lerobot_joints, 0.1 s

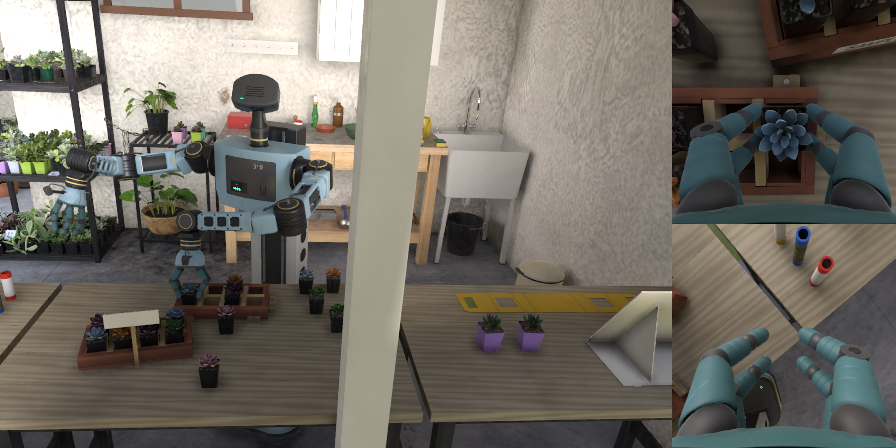R joints 54 69 -35 100 -113 94 -55, 531 -421 212, 36 -10 -93, -26 -97 0, 30, tips 19 -23 131, 19 23 131, -19 23 131, -19 -23 131. L joints 81 11 -95 91 -116 88 16, 484 -6 66, 28 12 -95, 42 -91 1, 42, tips 19 29 131, 19 -29 131, -19 -29 131, -19 29 131. Torso joints 670. Base. Camera 1606 856 886, -87 -31 -39, -36 93 5
{"right_j1.pos": 54.0, "right_j2.pos": 68.6, "right_j3.pos": -35.5, "right_j4.pos": 100.2, "right_j5.pos": -113.2, "right_j6.pos": 94.3, "right_j7.pos": -54.8, "right_grip.pos": 27, "right_thumb_x.pos": 18.6, "right_thumb_y.pos": -23.1, "right_thumb_z.pos": 131.1, "right_index_x.pos": 18.6, "right_index_y.pos": 22.7, "right_index_z.pos": 130.9, "right_middle_x.pos": -18.6, "right_middle_y.pos": 22.7, "right_middle_z.pos": 131.1, "right_ring_x.pos": -18.6, "right_ring_y.pos": -22.8, "right_ring_z.pos": 131.2, "left_j1.pos": 81.5, "left_j2.pos": 11.2, "left_j3.pos": -95.0, "left_j4.pos": 90.8, "left_j5.pos": -116.2, "left_j6.pos": 87.9, "left_j7.pos": 16.5, "left_grip.pos": 37, "left_thumb_x.pos": 18.6, "left_thumb_y.pos": 28.9, "left_thumb_z.pos": 130.7, "left_index_x.pos": 18.6, "left_index_y.pos": -29.0, "left_index_z.pos": 130.8, "left_middle_x.pos": -18.6, "left_middle_y.pos": -28.7, "left_middle_z.pos": 131.1, "left_ring_x.pos": -18.6, "left_ring_y.pos": 28.9, "left_ring_z.pos": 130.9, "t1.pos": 669.7, "forward.pos": 0.0, "left.pos": 0.0, "turn_left.pos": 0.0}

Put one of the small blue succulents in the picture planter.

{"right_j1.pos": 54.0, "right_j2.pos": 68.6, "right_j3.pos": -35.5, "right_j4.pos": 100.2, "right_j5.pos": -113.2, "right_j6.pos": 94.3, "right_j7.pos": -54.8, "right_grip.pos": 26, "right_thumb_x.pos": 18.6, "right_thumb_y.pos": -23.2, "right_thumb_z.pos": 131.1, "right_index_x.pos": 18.6, "right_index_y.pos": 22.8, "right_index_z.pos": 130.8, "right_middle_x.pos": -18.6, "right_middle_y.pos": 21.9, "right_middle_z.pos": 131.0, "right_ring_x.pos": -18.6, "right_ring_y.pos": -22.1, "right_ring_z.pos": 131.1, "left_j1.pos": 81.2, "left_j2.pos": 11.2, "left_j3.pos": -95.2, "left_j4.pos": 90.6, "left_j5.pos": -116.5, "left_j6.pos": 87.5, "left_j7.pos": 16.4, "left_grip.pos": 24, "left_thumb_x.pos": 18.6, "left_thumb_y.pos": 19.6, "left_thumb_z.pos": 128.9, "left_index_x.pos": 18.6, "left_index_y.pos": -14.2, "left_index_z.pos": 127.0, "left_middle_x.pos": -18.6, "left_middle_y.pos": -13.7, "left_middle_z.pos": 127.2, "left_ring_x.pos": -18.6, "left_ring_y.pos": 14.5, "left_ring_z.pos": 127.9, "t1.pos": 669.8, "forward.pos": 0.0, "left.pos": -0.1, "turn_left.pos": 0.0}
